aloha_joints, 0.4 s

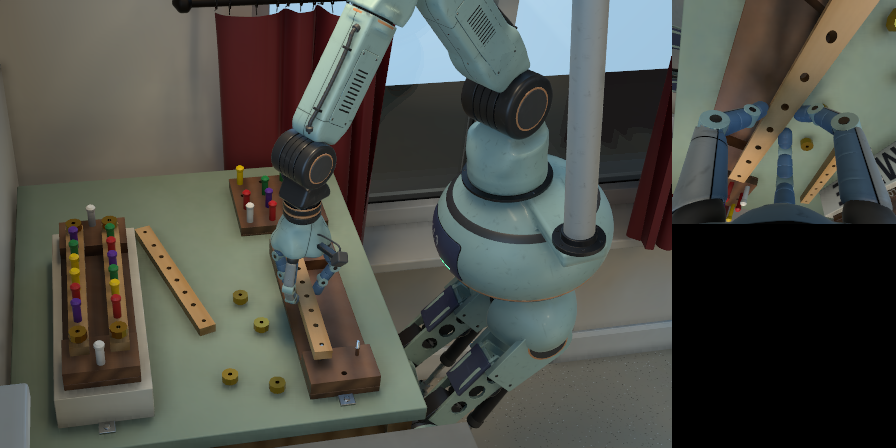R joints -27 23 116 -7 34 32, 368 198 68, -1 1 -100, 100 0 -1, 30, tips 0 -28 147, 17 11 145, -16 11 145. Torso joints 242. Base. Camera 659 1476 1155, -21 -78 -59, -97 22 5
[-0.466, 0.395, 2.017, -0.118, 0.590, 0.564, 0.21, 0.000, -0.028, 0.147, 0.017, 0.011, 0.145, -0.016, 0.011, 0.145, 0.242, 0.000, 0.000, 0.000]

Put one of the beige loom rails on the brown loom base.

[-0.463, 0.414, 2.020, -0.121, 0.567, 0.565, 0.10, 0.000, -0.020, 0.144, 0.014, 0.008, 0.143, -0.012, 0.007, 0.143, 0.242, 0.000, 0.000, 0.000]
